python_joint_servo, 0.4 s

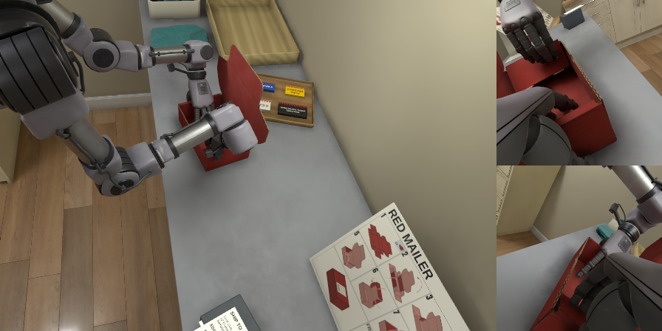R joints 7 -5 94 37 -95 -78, 430 -118 71, 1 9 -100, 11 99 9, 33, tips 15 14 124, 22 61 125, 5 62 125, -12 58 121, -30 59 109. L joints 28 -11 54 25 -91 -87, 467 81 13, -18 6 -98, 9 99 5, 79, tips 15 -29 123, 27 -117 119, 5 -129 116, -18 -123 113, -39 -98 105. Torso joints 678. Base. Camera 27 -720 986, 41 44 -80, 83 -55 12
right.servo_j([0.130, -0.082, 1.645, 0.651, -1.654, -1.356])
right.gripper.move(0.033)
right.move_thumb(0.015, 0.014, 0.124)
right.move_index(0.022, 0.061, 0.125)
right.move_middle(0.005, 0.062, 0.125)
right.move_ring(-0.012, 0.058, 0.121)
right.move_little(-0.030, 0.059, 0.109)
left.servo_j([0.485, -0.188, 0.935, 0.434, -1.587, -1.522])
left.gripper.move(0.079)
left.move_thumb(0.015, -0.029, 0.123)
left.move_index(0.027, -0.117, 0.119)
left.move_middle(0.005, -0.129, 0.116)
left.move_ring(-0.018, -0.123, 0.113)
left.move_little(-0.039, -0.098, 0.105)
torso.move(0.678)
base.move(0.000, 0.000, 0.000)

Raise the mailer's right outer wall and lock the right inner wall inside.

right.servo_j([0.139, -0.163, 1.618, 0.443, -1.665, -1.380])
right.gripper.move(0.032)
right.move_thumb(0.015, 0.015, 0.124)
right.move_index(0.022, 0.063, 0.125)
right.move_middle(0.005, 0.062, 0.126)
right.move_ring(-0.012, 0.060, 0.121)
left.servo_j([0.486, -0.201, 0.915, 0.395, -1.577, -1.511])
left.gripper.move(0.078)
left.move_thumb(0.014, -0.028, 0.123)
left.move_index(0.027, -0.116, 0.120)
left.move_middle(0.003, -0.127, 0.117)
left.move_ring(-0.015, -0.121, 0.114)
